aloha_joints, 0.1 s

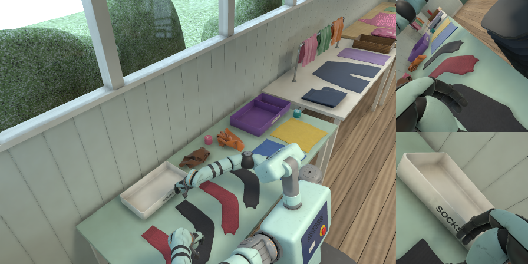R joints 102 15 -72 65 79 -94 102, 623 99 92, 1 0 -100, 100 1 1, 40, tips 12 13 104, 18 65 105, 4 66 105. L joints 59 112 -56 134 145 -50 -45, 356 269 90, 0 -1 -100, -17 98 -1, 40, tips 13 -13 104, 18 -65 105, 4 -65 105. Torso joints 159. Base. Camera -176 783 1267, 56 -58 -59, -75 -66 -5
[1.021, 1.955, -0.980, 2.341, 2.523, -0.874, -0.792, 0.49, 0.013, -0.013, 0.104, 0.018, -0.065, 0.105, 0.004, -0.065, 0.105, 1.782, 0.259, -1.252, 1.131, 1.383, -1.639, 1.779, 0.49, 0.012, 0.013, 0.104, 0.018, 0.065, 0.105, 0.004, 0.066, 0.105, 0.159, 0.000, 0.000, 0.000]

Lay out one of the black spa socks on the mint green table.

[0.982, 1.935, -1.003, 2.356, 2.425, -0.786, -0.760, 0.49, 0.012, -0.013, 0.104, 0.018, -0.065, 0.105, 0.004, -0.065, 0.105, 1.755, 0.248, -1.271, 1.140, 1.356, -1.636, 1.820, 0.50, 0.012, 0.013, 0.104, 0.018, 0.065, 0.106, 0.004, 0.065, 0.105, 0.159, 0.000, 0.000, 0.000]
